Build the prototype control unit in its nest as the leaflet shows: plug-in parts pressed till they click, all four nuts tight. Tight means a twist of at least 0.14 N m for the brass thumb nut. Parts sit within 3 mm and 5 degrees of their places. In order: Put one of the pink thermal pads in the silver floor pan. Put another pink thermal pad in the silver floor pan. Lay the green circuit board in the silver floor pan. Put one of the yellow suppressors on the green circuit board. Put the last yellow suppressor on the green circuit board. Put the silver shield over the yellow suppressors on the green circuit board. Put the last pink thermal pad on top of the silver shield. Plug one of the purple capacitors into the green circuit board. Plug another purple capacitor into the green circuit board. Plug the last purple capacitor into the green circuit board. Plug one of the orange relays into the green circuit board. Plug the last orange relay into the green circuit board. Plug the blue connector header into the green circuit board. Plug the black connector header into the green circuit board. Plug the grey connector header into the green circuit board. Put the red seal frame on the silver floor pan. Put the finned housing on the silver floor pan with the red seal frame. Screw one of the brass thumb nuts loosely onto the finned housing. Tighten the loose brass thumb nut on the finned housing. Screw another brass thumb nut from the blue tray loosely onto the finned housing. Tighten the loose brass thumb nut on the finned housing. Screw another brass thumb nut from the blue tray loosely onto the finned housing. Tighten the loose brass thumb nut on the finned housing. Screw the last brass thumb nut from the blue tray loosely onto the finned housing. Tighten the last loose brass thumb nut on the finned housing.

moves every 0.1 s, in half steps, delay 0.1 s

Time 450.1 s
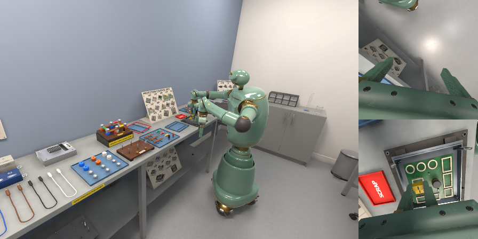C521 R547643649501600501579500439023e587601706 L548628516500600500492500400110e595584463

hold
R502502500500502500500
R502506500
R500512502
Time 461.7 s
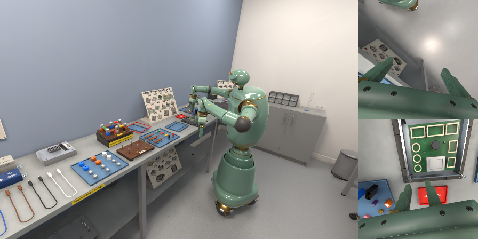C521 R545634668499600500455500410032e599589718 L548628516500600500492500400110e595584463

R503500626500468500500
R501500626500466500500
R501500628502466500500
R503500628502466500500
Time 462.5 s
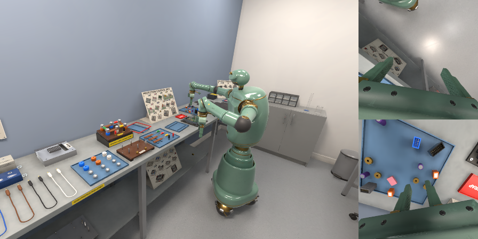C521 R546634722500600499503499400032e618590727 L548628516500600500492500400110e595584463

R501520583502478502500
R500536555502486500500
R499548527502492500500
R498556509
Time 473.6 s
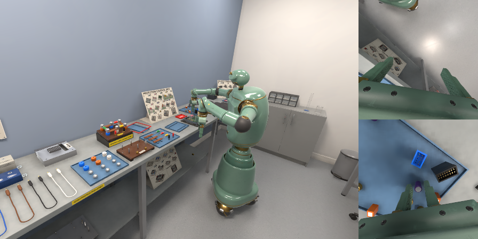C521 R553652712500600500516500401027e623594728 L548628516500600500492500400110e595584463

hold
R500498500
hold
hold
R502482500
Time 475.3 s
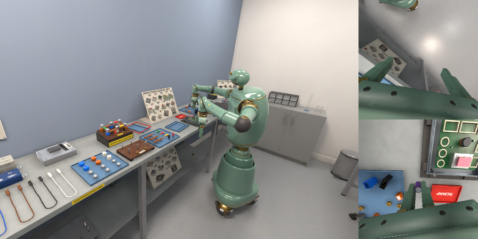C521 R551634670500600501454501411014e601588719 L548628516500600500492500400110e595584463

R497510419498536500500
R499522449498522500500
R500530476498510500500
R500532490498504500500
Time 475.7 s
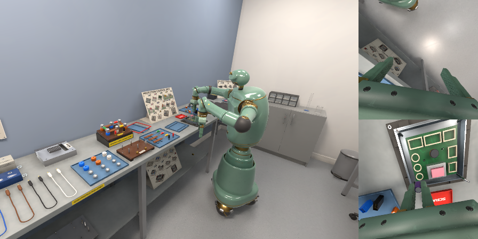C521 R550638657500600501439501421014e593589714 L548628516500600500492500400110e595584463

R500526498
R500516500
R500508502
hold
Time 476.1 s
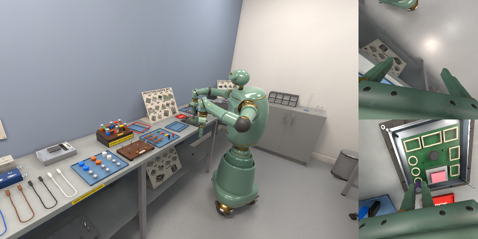C521 R550642657500600500438500421014e594592714 L548628516500600500492500400110e595584463

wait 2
R502502500
R502506500
R502512500502500502500
R502516500
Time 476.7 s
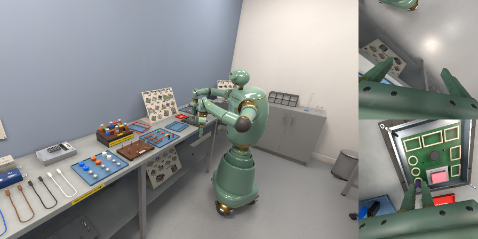C521 R550643657500600501438500421014e594592714 L548628516500600500492500400110e595584463

R500518500
R500520500
R500518500
R502514500
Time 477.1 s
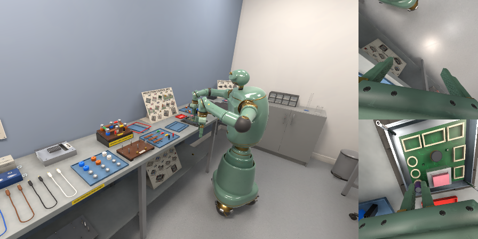C521 R550647657499600501438501421014e594594714 L548628516500600500492500400110e595584463

hold
hold
R502508500
R502504500
R502500500
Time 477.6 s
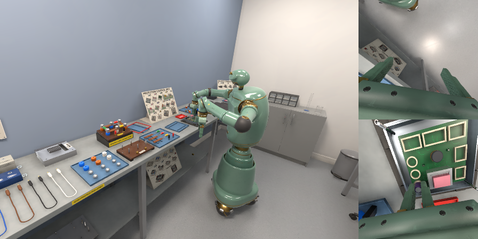C521 R550647657499600501438501421014e594594714 L548628516500600500492500400110e595584463

R502496500
hold
hold
R500496500
hold
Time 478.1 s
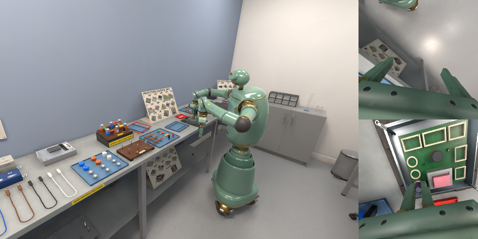C521 R550647657499600501438501421014e594594714 L548628516500600500492500400110e595584463

hold
R502500500
R502502500498500500514
R502502500498500500507
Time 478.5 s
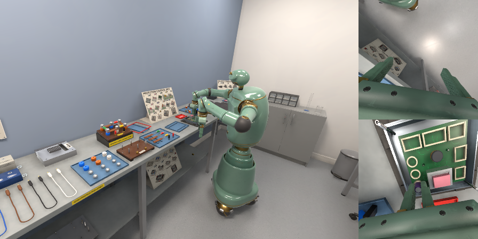C521 R550647657499600501438501421026e594594714 L548628516500600500492500400110e595584463

hold
hold
R500496500
R500484500
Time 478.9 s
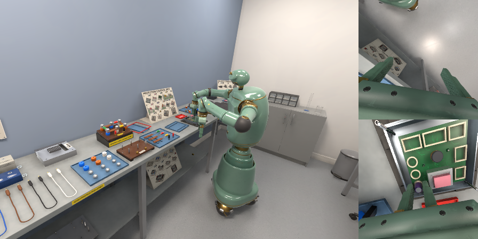C521 R550647657499600501438500421021e594594714 L548628516500600500492500400110e595584463

R502470500
R504450501
R506438509502500500505
R513452526
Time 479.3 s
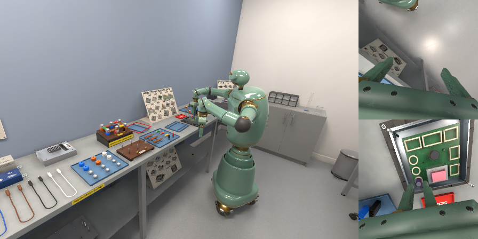C521 R550638658499600501438500421026e594588715 L548628516500600500492500400110e595584463

R525474548
R538490576498498498500
R548496597
R554500608
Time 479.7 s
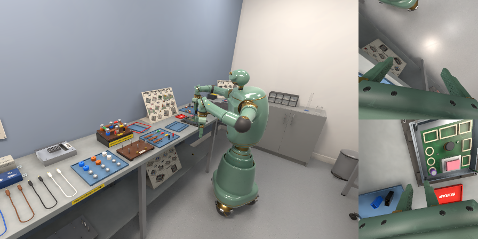C521 R558634673499600500439500421026e609587723 L548628516500600500492500400110e595584463

R555500610502498500500
R555500610
R555502612
R557502614500498498500
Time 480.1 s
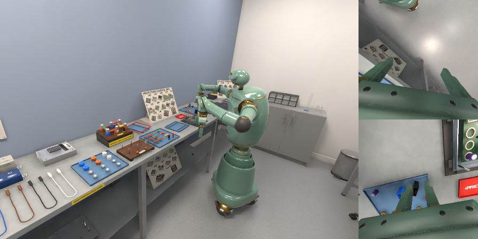C521 R570634696499600500440500420026e633585730 L548628516500600500492500400110e595584463

R555500614
R555500610
R551502602
R542510586502498500500
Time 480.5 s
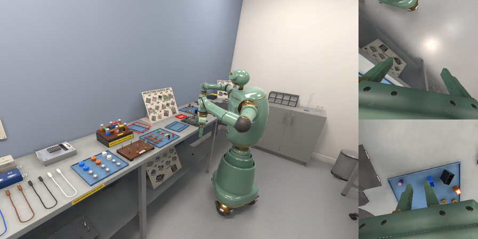C521 R581634719500600500441500420026e653582730 L548628516500600500492500400110e595584463

R532522563
R516534534
R506542513
R501540504500500500500
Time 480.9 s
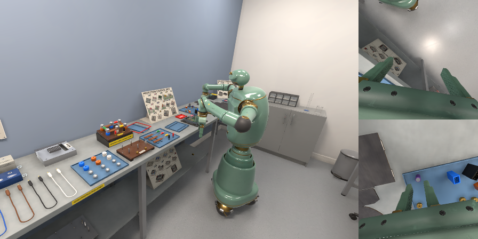C521 R586641728500600500441500419026e658581729 L548628516500600500492500400110e595584463

R500532500
R502520498
R500508500
R500502500
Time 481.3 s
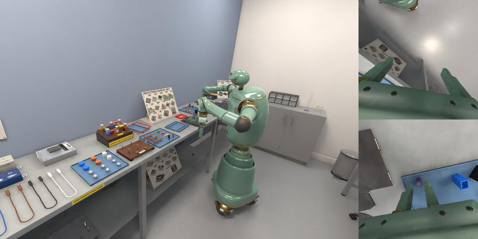C521 R586646729500600500441500419026e657581729 L548628516500600500492500400110e595584463

hold
hold
hold
R500508500
R500518500
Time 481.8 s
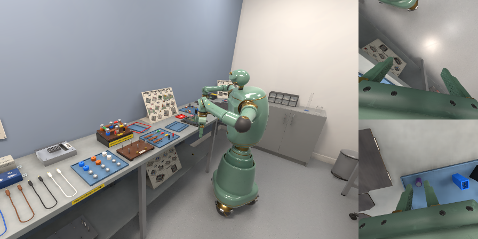C521 R586647729500600500441500419026e657581729 L548628516500600500492500400110e595584463

R500524500
R500524500
R500518500
R500508500500500500500
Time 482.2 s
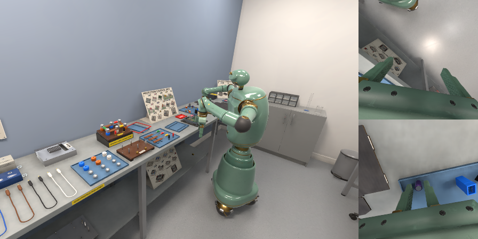C521 R586652729500600500441500419026e656582729 L548628516500600500492500400110e595584463

R502502500
R502500500
hold
R500500500500500500474
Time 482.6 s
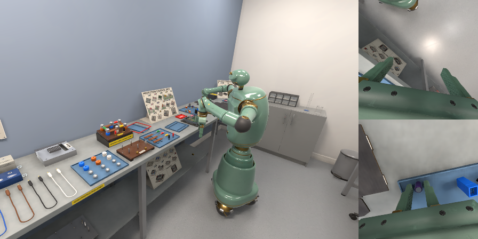C521 R586652728500600500441500419026e656582729 L548628516500600500492500400110e595584463

hold
hold
hold
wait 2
R502482500e504506499
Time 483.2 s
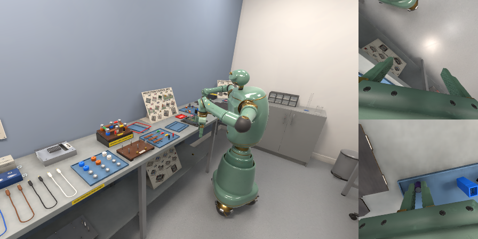C521 R586653728500600500441500419014e656582729 L548628516500600500492500400110e595584463

R502462500
R502438498
R499420492
R491428473
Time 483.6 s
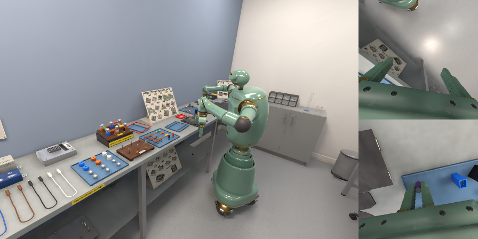C521 R585640728500600500441500419014e658581729 L548628516500600500492500400110e595584463

R481450451
R470474424500502498500
R462492401
R458498390
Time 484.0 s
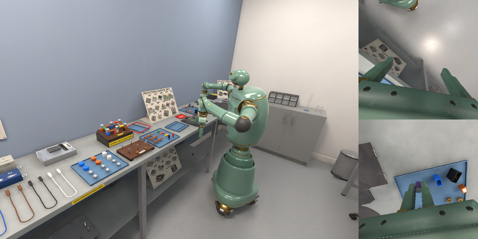C521 R579634713501600501440501420014e649582730 L548628516500600500492500400110e595584463

R457498388
R457500386498502502500
R457500386e398514488
R457498386500502500500
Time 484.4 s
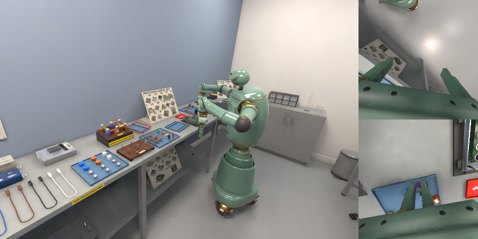C521 R570634689500600500440500420014e628586730 L548628516500600500492500400110e595584463

R457496386500502500500
R457498388
R458500392
R464504405498502502500
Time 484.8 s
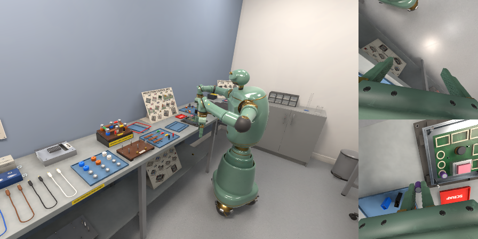C521 R560634665501600501439501421014e603588721 L548628516500600500492500400110e595584463

R470510424
R481522453
R492530477
R497530494
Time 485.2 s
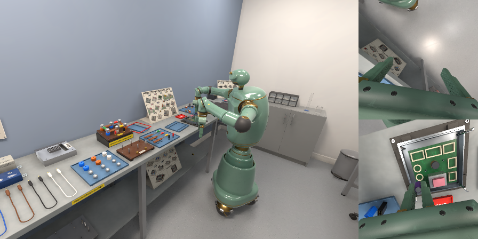C521 R555638653500600501438501421014e593590714 L548628516500600500492500400110e595584463

R500526500
R500516500
R502508500
hold
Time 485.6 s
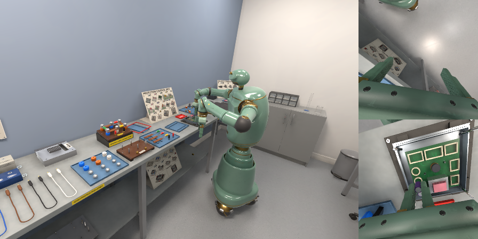C521 R555642653500600500438500421014e593593714 L548628516500600500492500400110e595584463

hold
R500500500
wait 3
R502502502
R500506502
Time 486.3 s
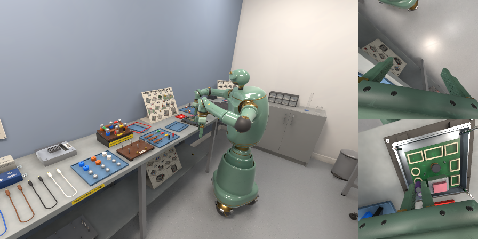C521 R555642653500600500438500421014e593593714 L548628516500600500492500400110e595584463

R500510500
R502516500
R502520500
R500520500
